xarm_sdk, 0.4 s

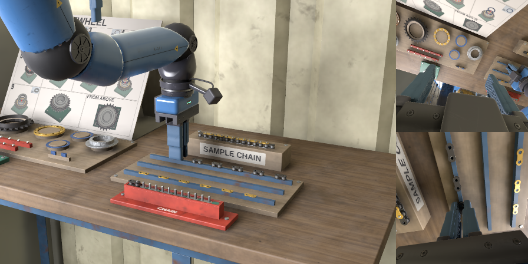R 551 -324 34, 0 0 -100, -99 16 0, 10. L 616 -67 293, 0 0 -100, 0 -100 0, 94. Base. Camera -433 -676 420, 91 29 -31, 30 -95 0
right.set_servo_cartesian([550.8, -324.4, 33.8, 179.9, -0.2, -99.1])
right.set_gripper_position(88)
left.set_servo_cartesian([616.3, -67.3, 293.4, -180.0, 0.0, 0.0])
left.set_gripper_position(850)
base.move(0.0, 0.0, 0.0)

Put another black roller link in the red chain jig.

right.set_servo_cartesian([504.0, -326.4, 56.4, 180.0, -0.2, -99.1])
right.set_gripper_position(52)
base.move(0.1, 0.0, 0.0)
